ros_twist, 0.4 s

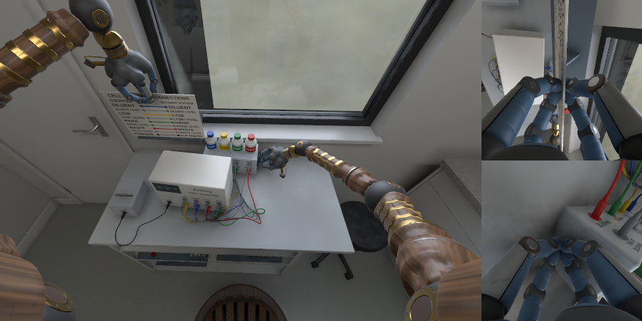R 823 -113 879, 23 68 -69, 49 54 69, 4, tips 0 -13 180, 9 1 180, -4 10 179, -15 -2 181. L 742 341 1360, 27 -1 -96, 70 69 19, 2, tips 0 12 177, 10 0 178, 0 -10 178, -10 1 178. Base. Head 0 50. Camera 117 0 1756, 64 0 -77, 0 -100 0

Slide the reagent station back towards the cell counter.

right_twist: {linear: {x: 0.000, y: 0.004, z: 0.000}, angular: {x: 0.00, y: 0.00, z: 0.00}}
right_gripper: {position: 0.000}
right_thumb: {thumb_x: 0.000, thumb_y: 0.000, thumb_z: 0.000}
right_index: {index_x: -0.007, index_y: 0.004, index_z: -0.004}
right_middle: {middle_x: 0.024, middle_y: -0.001, middle_z: -0.003}
right_ring: {ring_x: 0.000, ring_y: 0.000, ring_z: 0.000}
left_twist: {linear: {x: 0.000, y: 0.001, z: 0.000}, angular: {x: 0.00, y: 0.00, z: 0.00}}
left_gripper: {position: 0.000}
left_thumb: {thumb_x: 0.000, thumb_y: 0.000, thumb_z: 0.000}
left_index: {index_x: 0.000, index_y: 0.000, index_z: 0.000}
left_middle: {middle_x: 0.000, middle_y: 0.000, middle_z: 0.000}
left_ring: {ring_x: 0.000, ring_y: 0.000, ring_z: 0.000}
cmd_vel: {linear: {x: 0.000, y: 0.000}, angular: {z: 0.000}}
head: {pan: 0.00, tilt: 0.00}
